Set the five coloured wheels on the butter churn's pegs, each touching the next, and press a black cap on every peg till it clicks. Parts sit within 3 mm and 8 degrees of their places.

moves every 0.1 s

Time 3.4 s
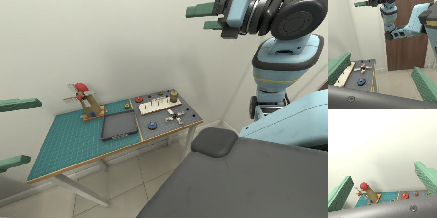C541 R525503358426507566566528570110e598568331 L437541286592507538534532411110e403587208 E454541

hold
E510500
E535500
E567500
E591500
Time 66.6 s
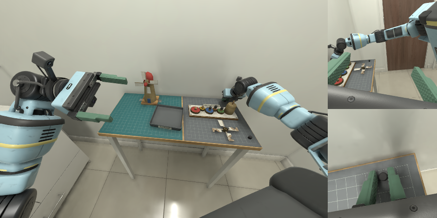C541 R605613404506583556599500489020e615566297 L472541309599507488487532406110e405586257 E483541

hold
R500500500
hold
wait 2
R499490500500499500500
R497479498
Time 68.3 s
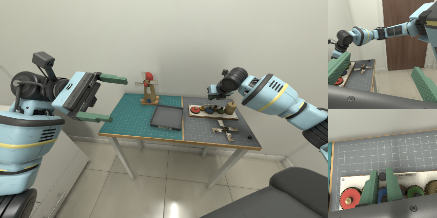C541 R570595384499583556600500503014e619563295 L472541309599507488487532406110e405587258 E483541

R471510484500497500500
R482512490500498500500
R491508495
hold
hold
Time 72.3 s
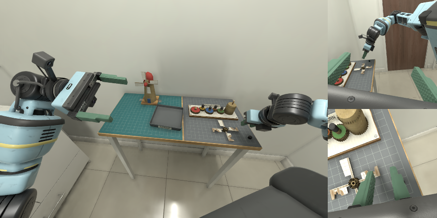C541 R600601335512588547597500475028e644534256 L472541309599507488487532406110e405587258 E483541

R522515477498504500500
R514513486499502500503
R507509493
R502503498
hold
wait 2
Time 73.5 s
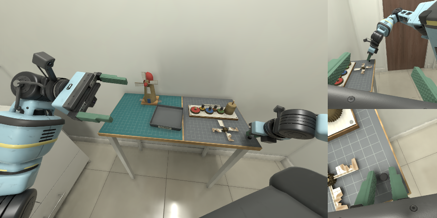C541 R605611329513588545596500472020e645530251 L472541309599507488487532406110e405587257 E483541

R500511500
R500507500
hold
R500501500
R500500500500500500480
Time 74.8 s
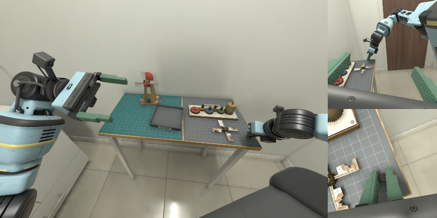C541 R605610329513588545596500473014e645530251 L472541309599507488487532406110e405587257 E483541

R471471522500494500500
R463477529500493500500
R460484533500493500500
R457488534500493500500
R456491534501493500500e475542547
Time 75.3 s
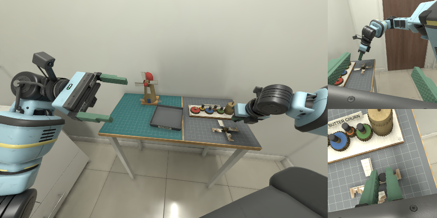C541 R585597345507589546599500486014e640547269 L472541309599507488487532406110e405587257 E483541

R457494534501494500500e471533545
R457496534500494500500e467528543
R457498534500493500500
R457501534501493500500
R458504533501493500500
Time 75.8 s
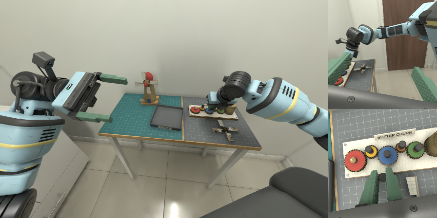C541 R561596364501588547600500498014e621562292 L472541309599507488487532406110e405587257 E483541

R460506531501493500500
R469509524501495500500
R481511516500497500500
R491507508
hold
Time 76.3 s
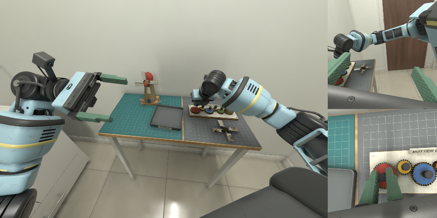C541 R547600375497588547600500507014e607567302 L472541309599507488487532406110e405587257 E483541

hold
hold
R501504500
R501508500
R501509500
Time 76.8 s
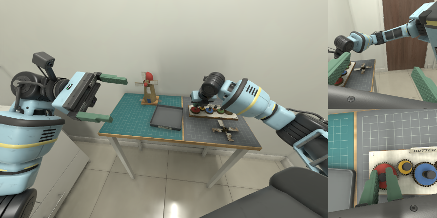C541 R547601375497588547600500507014e608568301 L472541309599507488487532406110e405587257 E483541

R500508500
R500508500
R500509500
R500510500
R500513500
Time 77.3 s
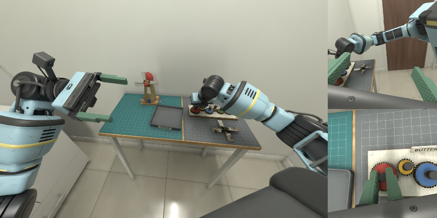C541 R547604375497588548600500506014e608569301 L472541309599507488487532406110e405587258 E483541

hold
hold
hold
hold
R500504499
R500500499
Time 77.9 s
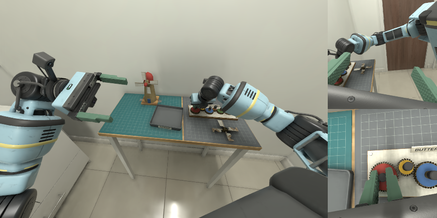C541 R547605375497588548600500506014e608569301 L472541309599507488487532406110e405587258 E483541

R500499499
hold
R500498500
hold
R500498500500500500510
R500498500501500500506
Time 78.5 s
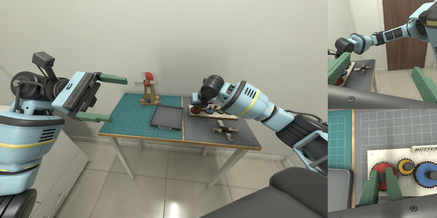C541 R547604375497588547600500506017e608569301 L472541309599507488487532406110e405587257 E483541

hold
R500501499
R500499500
R500489500
R500477499500500500505
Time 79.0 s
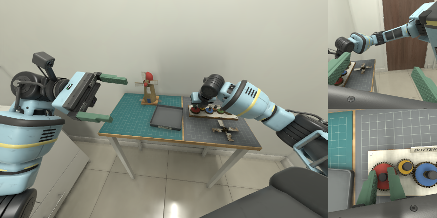C541 R547602375497588547600500506020e608568301 L472541309599507488487532406110e405587257 E483541

R501465494
R502456488500500500529
R502452484
R502456482499500500522
R502467484
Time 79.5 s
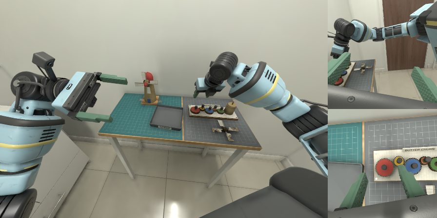C541 R548579368497588547600500507060e609560303 L472541309599507488487532406110e405587258 E483541

R501480487
R501491493
hold
hold
hold
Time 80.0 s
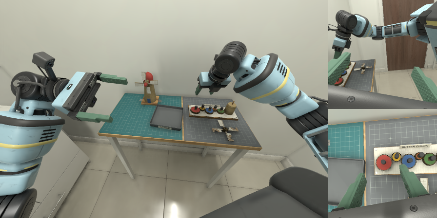C541 R548574365497588547600500506060e610558303 L472541309599507488487532406110e405587257 E483541

hold
hold
hold
hold
hold
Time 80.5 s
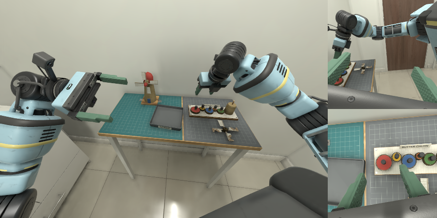C541 R548574365497588547600500506060e610558303 L472541309599507488487532406110e405587257 E483541

done
